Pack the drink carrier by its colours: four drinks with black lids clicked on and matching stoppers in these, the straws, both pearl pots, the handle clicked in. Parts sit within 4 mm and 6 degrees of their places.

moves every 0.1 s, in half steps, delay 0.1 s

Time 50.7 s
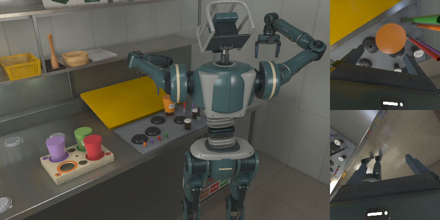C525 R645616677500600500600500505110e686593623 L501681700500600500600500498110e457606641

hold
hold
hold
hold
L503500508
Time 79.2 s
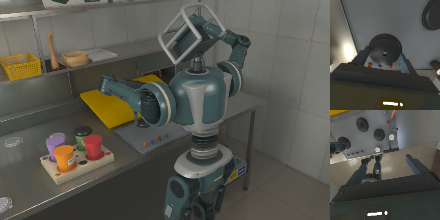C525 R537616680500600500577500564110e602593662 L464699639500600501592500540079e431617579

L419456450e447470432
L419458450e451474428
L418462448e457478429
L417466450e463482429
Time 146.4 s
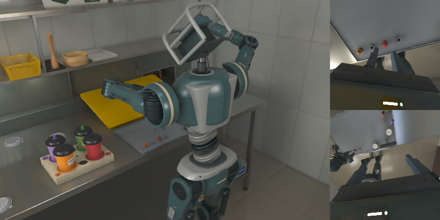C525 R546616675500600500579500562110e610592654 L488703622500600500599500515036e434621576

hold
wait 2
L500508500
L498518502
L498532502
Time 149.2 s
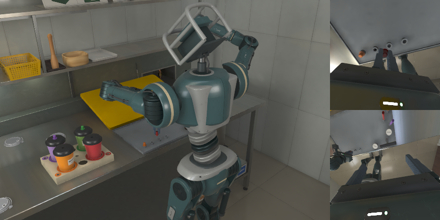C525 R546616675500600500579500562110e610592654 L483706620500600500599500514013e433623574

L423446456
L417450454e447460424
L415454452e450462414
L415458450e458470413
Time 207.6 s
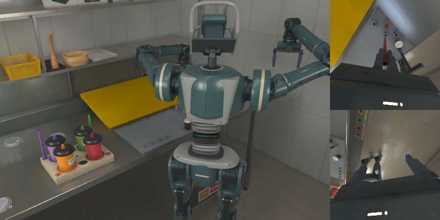C525 R656616631500600500596500472110e677592566 L526663705500600500593500463011e467603658

L436450445
L432456441498498502500
L430462439498498502500e432492449
L430466439
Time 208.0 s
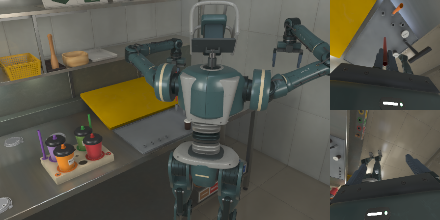C525 R656616631500600500596500472110e677592566 L513652694500600500594500465011e452600649

L430472439498498500500
L434476443498496502500
L443482452
L455488461
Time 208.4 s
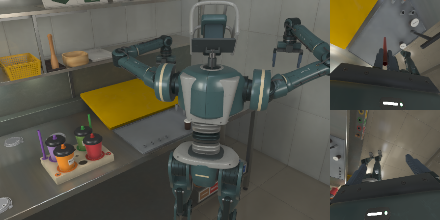C525 R656616631500600500596500472110e677592566 L498645681499600500594501467011e437602637

L470492474
L483496485
L492500493
hold
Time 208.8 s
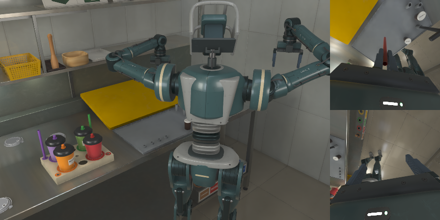C525 R656616631500600500596500472110e677592566 L490642674499600500594501467011e432605630

hold
B500500501
B499500506
B499500514
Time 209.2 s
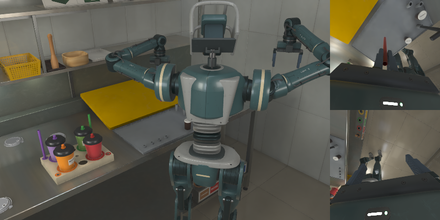C525 R656616631500600500596500472110e677592566 L490643674499600500594501467011e431605630

B498500525
B497501536
B496501545
B496500552
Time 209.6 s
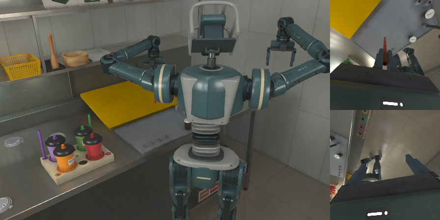C525 R649616639500600500598500481110e676592575 L479643668499600499597501476011e426605621

B496500560
B495500567
B494500572
B494500574
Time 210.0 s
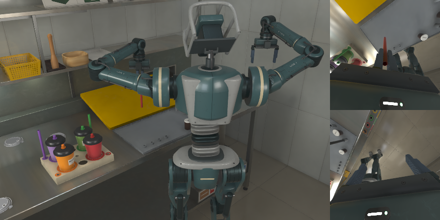C525 R631616656500600500600500500110e670592596 L459643651499600499600501495011e416605596

B494500577
B494500578
B495500577
B495500574
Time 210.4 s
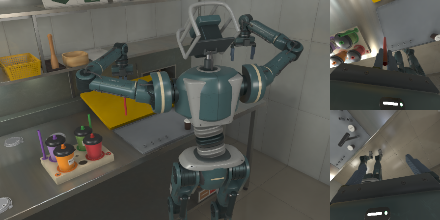C525 R605616670500600500597500524110e657592622 L439643625499600499598501519011e411605562

B494500572
B495500567
B496501561
B496501553
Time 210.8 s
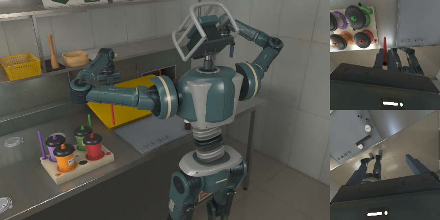C525 R579616678500600500590500544110e640592643 L427643598499600499592501539011e413605529

B496500545
B497500535
B498500526
B499500516
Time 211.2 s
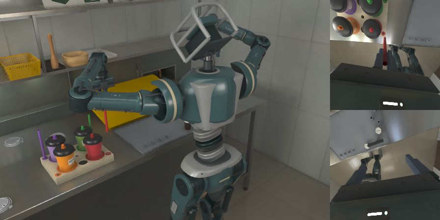C525 R562616680500600500583500555110e626592654 L422643581499600499586501551011e418605509

hold
hold
B500500500
hold
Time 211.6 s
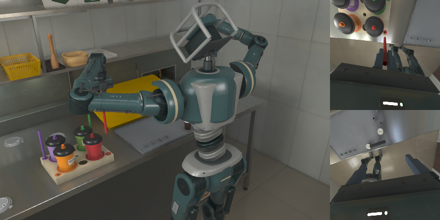C525 R560616680500600500582500557110e623592656 L422643579499600499585501552011e419605505

hold
hold
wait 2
L496508504
L494518506
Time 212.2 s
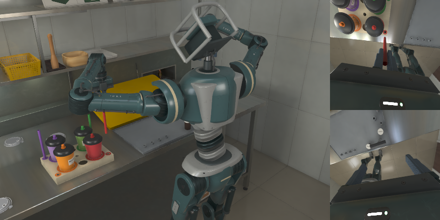C525 R560616680500600500582500557110e623592656 L422643578499600499585501552011e419605505

L496538506502500500500
L498558504
L498574500
L498580500
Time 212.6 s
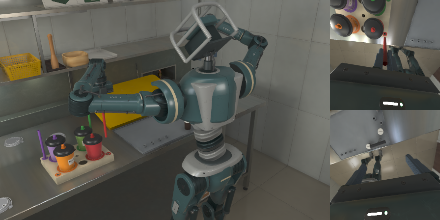C525 R560616680500600500582500557110e623592656 L421651580499600499585501552011e419607505

L498576500
L500564500
L500546500
L500526500
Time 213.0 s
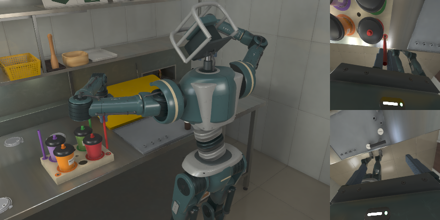C525 R560616680500600500582500557110e623592656 L421667579499600499585501552011e419612504

L500512500
hold
hold
hold
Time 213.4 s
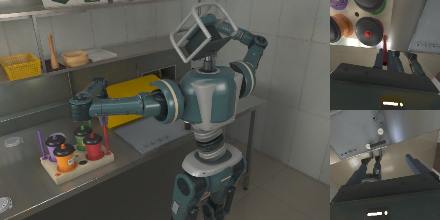C525 R560616680500600500582500557110e623592656 L421671579499600500585501552011e419612504

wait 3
L500504498
L502510498
L502514498
L500516500
L500516500
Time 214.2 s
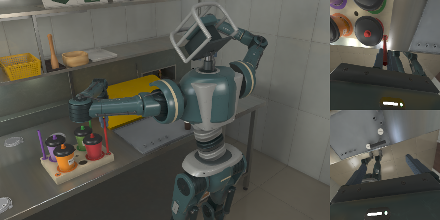C525 R560616680500600500582500557110e623592656 L421673579499600499585501552011e419613504

L500512500
L500506500
L500502500
hold
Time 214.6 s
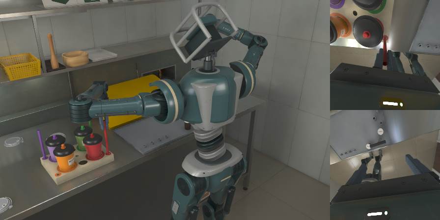C525 R560616680500600500582500557110e623592656 L421675579499600500585501552011e419613504

hold
L500506500
L500514500
L500526500e500496506
L500534500
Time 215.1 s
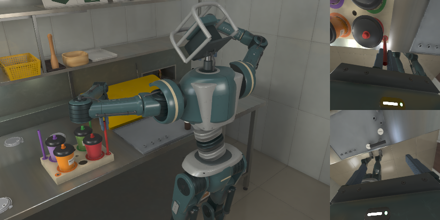C525 R560616680500600500582500557110e623592656 L421677579499600500585501552011e418614504

L498528502
L500518500
L500508500
L500502500500500500527
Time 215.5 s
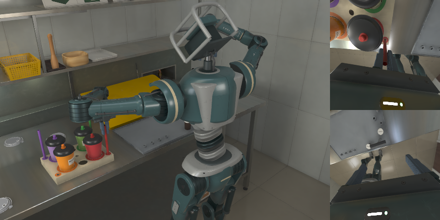C525 R560616680500600500582500557110e623592656 L421683579500600499585501552011e418614505

hold
hold
hold
hold
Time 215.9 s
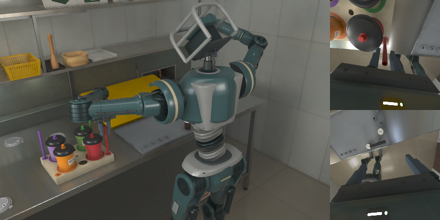C525 R560616680500600500582500557110e623592656 L421683579500600499585501552032e418614505

hold
L500498500
L500490500
L500478500
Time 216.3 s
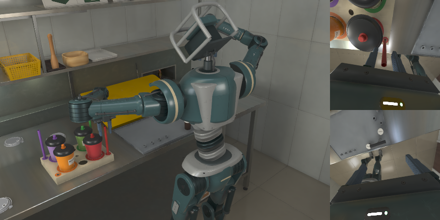C525 R560616680500600500582500557110e623592656 L421683579500600499585501552038e418614505

L500458500
L500442500
L502434500
L502434502
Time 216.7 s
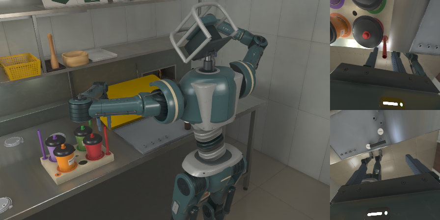C525 R560616680500600500582500557110e623592656 L421674579499600500585501552038e419613504

L497440512
L494452528500498500497
L490470555
L486486579500498500497e488468579
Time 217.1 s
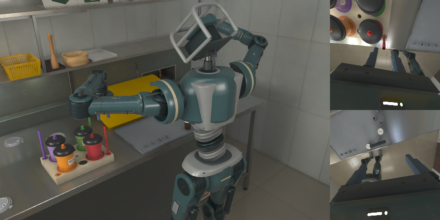C525 R560616680500600500582500557110e623592656 L420661582499600500585501553035e418609506

L483500597500496500500
L480510605500496500497
L482518605
L483522599502498500497
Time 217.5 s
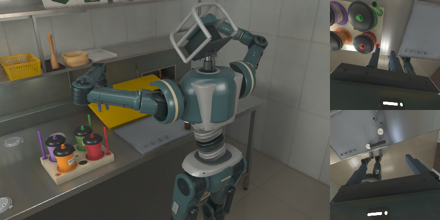C525 R560616680500600500582500557110e623592656 L417661602500600499584501555029e416604527

L484522585502496500500
L487518569e513502567
L493512546e511500545
L494508526e508498529
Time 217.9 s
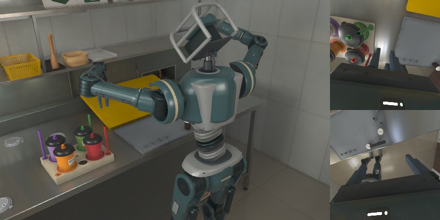C525 R560616680500600500582500557110e623592656 L414665621500600499583500556026e418604546

L497504512e503502512
hold
L500500500
hold
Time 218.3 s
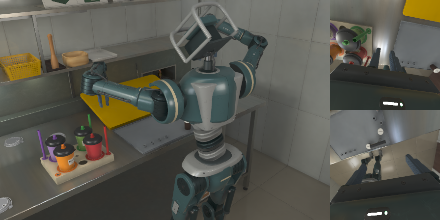C525 R560616680500600500582500557110e623592656 L413666625500600499583500556026e419605550

hold
B501497494
B503493483
B505488470
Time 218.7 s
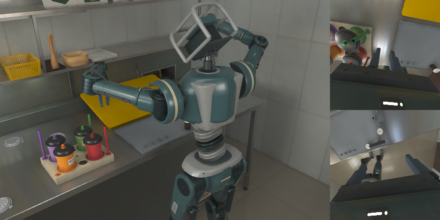C525 R562616680500600500583500556110e624592656 L414666627500600500583500555026e419605551

B507483458
B508479449
B510475441
L500500500500498500500 B511473435
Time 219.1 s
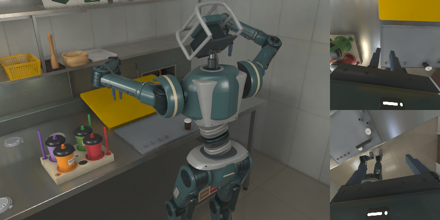C525 R585616684500600500590500544110e641592652 L431666652500600500590500543026e425605572

B511470429
B511469426
L502498498 B511469425
B511470427
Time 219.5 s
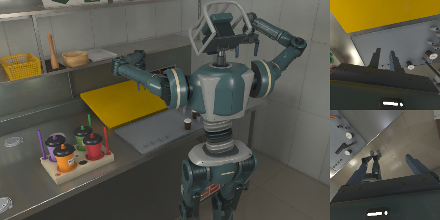C525 R623616684500600500597500523110e669592640 L466666686500600500597500523026e441605609

B511470429
B510473435
B509476441
B508480450
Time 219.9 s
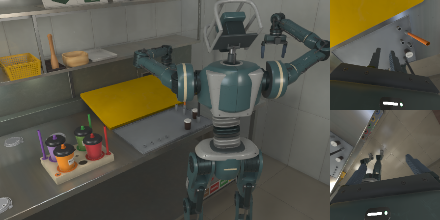C525 R658616676500600500600500502110e695592622 L505666711500600499600500502026e465605642

B507484460
B505488471
B503493483
hold
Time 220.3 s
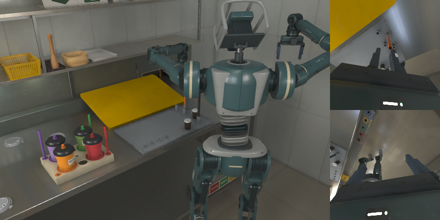C525 R675616668500600500600500491110e707592609 L527666721500600500600500491026e482605658

hold
hold
hold
hold
